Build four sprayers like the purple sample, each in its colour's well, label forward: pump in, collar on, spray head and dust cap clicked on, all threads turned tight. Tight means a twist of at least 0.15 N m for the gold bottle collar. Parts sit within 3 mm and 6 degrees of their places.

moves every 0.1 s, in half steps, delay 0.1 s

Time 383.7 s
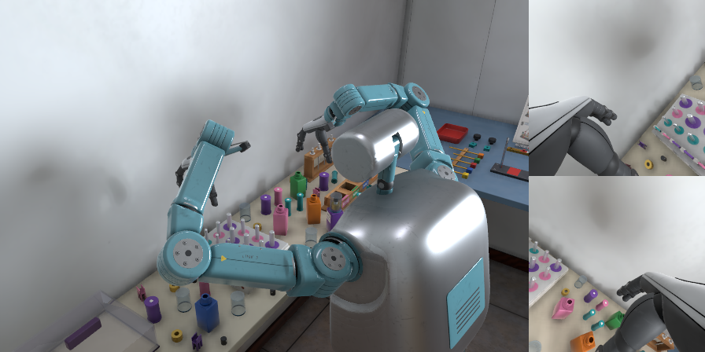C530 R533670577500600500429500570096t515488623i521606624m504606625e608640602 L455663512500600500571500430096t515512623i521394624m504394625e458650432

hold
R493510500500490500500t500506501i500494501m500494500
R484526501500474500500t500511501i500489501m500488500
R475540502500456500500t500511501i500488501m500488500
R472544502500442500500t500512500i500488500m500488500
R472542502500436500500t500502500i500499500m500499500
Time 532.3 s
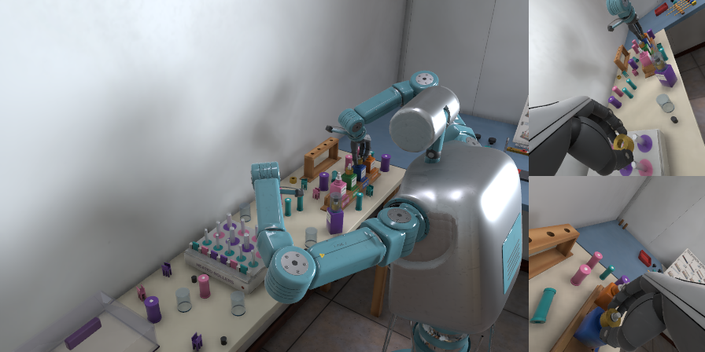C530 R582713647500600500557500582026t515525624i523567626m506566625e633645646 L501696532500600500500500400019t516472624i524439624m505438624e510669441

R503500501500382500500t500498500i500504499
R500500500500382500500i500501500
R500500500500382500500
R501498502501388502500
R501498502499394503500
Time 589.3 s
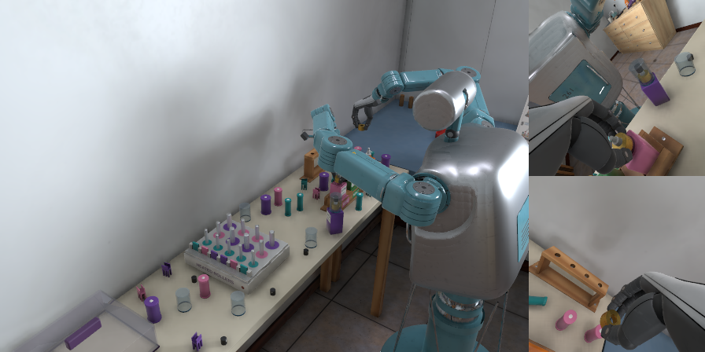C530 R590696684500600500432500573019t515529624i524563625m506563625e679652679 L560714616500600500438500578019t515470624i524436625m506436625e548666569

Lt500491498i500504499m500505499
L498502501500498500500t501500500i501500500m500501500
L498502501500494500500t500501500i500499500m500499500
L500502500500490500500t500501500i500498500m500498500
L500500500500476500500t500501500i499498500m500498500
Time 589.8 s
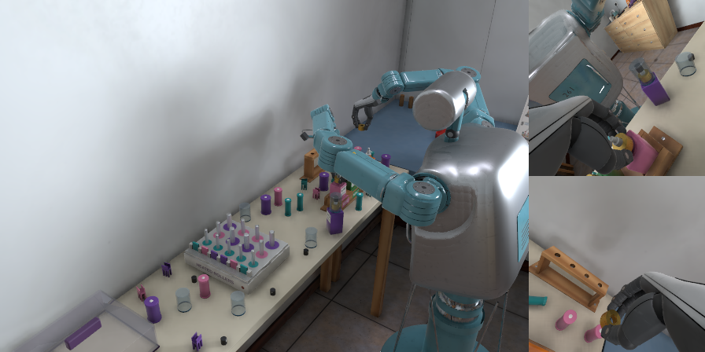C530 R590696684500600500432500573019t515529624i524563625m506563625e679652679 L560715617500600500436500577022t515472624i524435625m506435626e548666569

L500500500500454500500t500502500i500497500m500497500e471496474
L500500500500428500500t500507500i500493500m500493500
L499500498501404502500t500506500m500494500
L499500498500390500500t500504500i500496500e427494412
L500498500502386499500m500499499
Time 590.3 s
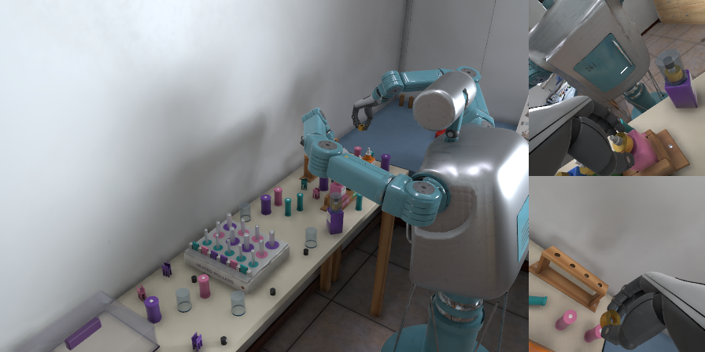C530 R590696684500600500432500573019t515529624i524563625m506563625e679652679 L559715617499600500407499536034t515478624i524429625m506428626e538666560

L500498500502386499500e443478396
L500500500502386499500
L499500498502390499500e474448414
L502498499503400498500e494426437
L502498499502408499500
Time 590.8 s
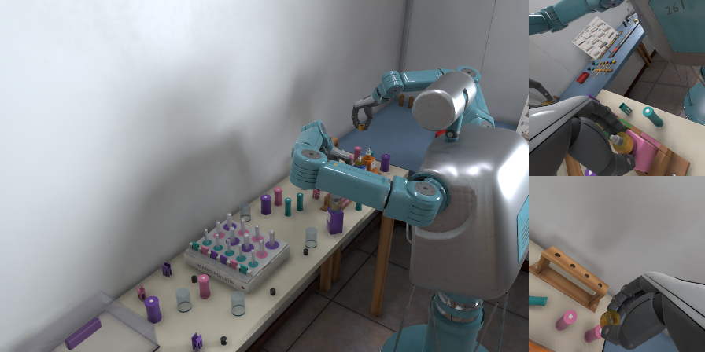C530 R590696684500600500432500573019t515529624i524563625m506563625e679652679 L559715616499600499421498438036t515479624i524427625m506427625e526658535

L502500499502424499500e531404485
L501500502502442499500
L501498502502450499500
L501498502500450500500
L502500499500450500500e583410534
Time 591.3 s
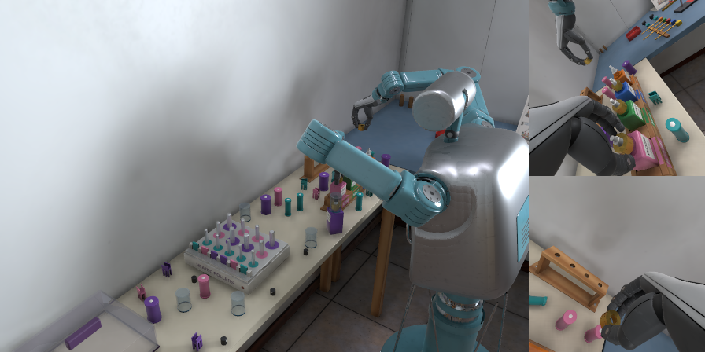C530 R590696684500600500432500573019t515529624i524563625m506563625e679652679 L560715617499600500475500403036t515479624i524427625m506427625e534635532

L501500497499450498500e558446526
L499500498499452498500e517486511
L498500501500452500500e488514503
L499500503502452499500e479526504
L501500502502438499500e478536517
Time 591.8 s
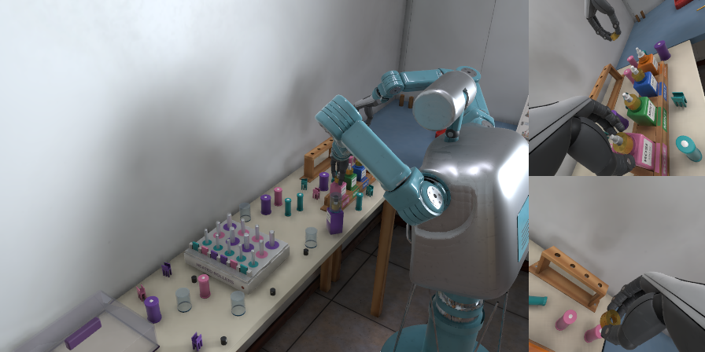C530 R590696684500600500432500573019t515529624i524563625m506563625e679652679 L560715616499600499518499402036t515479624i524427625m506427625e544624537

L501500502500412500500e482550541
L501500502500394500500e504542564
L500500500500386500500
L500498500501384502500
L503500501499384503500e538540578
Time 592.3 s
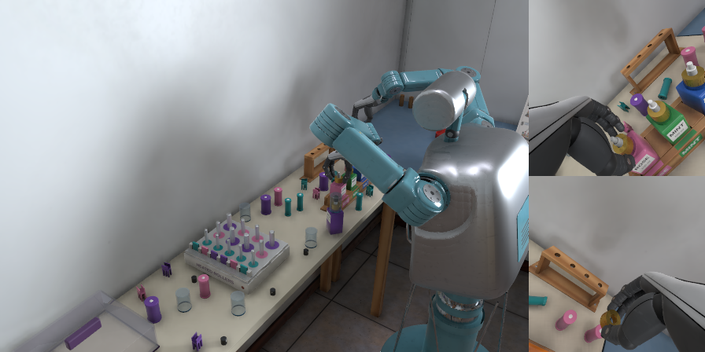C530 R590696684500600500432500573019t515529624i524563625m506563625e679652679 L559715617501600500583500445036t515479624i524427625m506427625e543633548

L501502502500386500500e513582573
L500502500499386498500e499610563
L501502497498410501500e503594548
L501502497498454501500
hold
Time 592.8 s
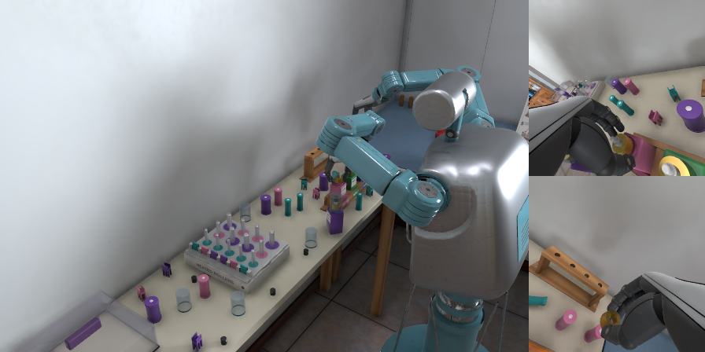C530 R590696684500600500432500573019t515529624i524563625m506563625e679652679 L560715617500600500592500539036t515479624i524427625m506427625e548652566

hold
hold
hold
Lt501497500i500503500m500502500
Lt501494500i500505500m500504500
L500502500500502500500
